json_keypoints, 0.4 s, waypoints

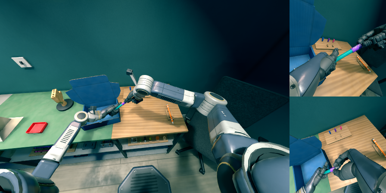R 503 71 1020, -2 73 -69, 71 -47 -52, 7, tips 16 36 125, 24 56 126, 6 59 126, -10 40 64, -21 39 57. L 482 121 904, -19 -85 -49, -98 18 7, 0, tips 54 -100 78, 23 -46 57, 6 -44 52, -12 -41 47, -28 -39 50. Base. Head -5 48. Camera 112 -6 1485, 67 -6 -74, -9 -100 0
{"right": {"points": [505.1, -16.5, 1102.7, 493.4, 77.0, 1027.1, 512.5, 64.2, 1013.2], "thumb": [15.6, 35.8, 124.7], "index": [23.8, 56.4, 125.8], "middle": [6.2, 58.9, 125.6], "ring": [-9.6, 40.0, 63.6], "little": [-21.5, 39.4, 56.9]}, "left": {"points": [504.3, 222.5, 963.4, 471.7, 122.4, 905.0, 491.3, 118.9, 903.5], "thumb": [53.6, -100.2, 77.9], "index": [22.9, -46.2, 56.8], "middle": [5.7, -43.6, 52.3], "ring": [-12.1, -41.4, 46.7], "little": [-28.1, -38.6, 49.7]}, "base": [0.0, 0.0, 0.000], "head": [-0.088, 0.837]}

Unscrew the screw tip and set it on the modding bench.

{"right": {"points": [505.1, -16.7, 1103.1, 492.9, 69.8, 1020.2, 512.8, 70.7, 1020.7], "thumb": [15.5, 49.0, 119.7], "index": [22.7, 51.2, 123.6], "middle": [6.3, 52.9, 122.6], "ring": [-9.5, 40.0, 58.8], "little": [-20.9, 40.2, 53.5]}, "left": {"points": [504.4, 223.2, 962.5, 471.8, 122.5, 905.1, 491.4, 118.9, 903.7], "thumb": [53.6, -100.2, 78.0], "index": [22.9, -47.2, 56.8], "middle": [5.6, -44.5, 52.6], "ring": [-12.1, -42.4, 48.7], "little": [-28.1, -39.6, 50.7]}, "base": [-0.1, 0.0, 0.000], "head": [-0.087, 0.836]}
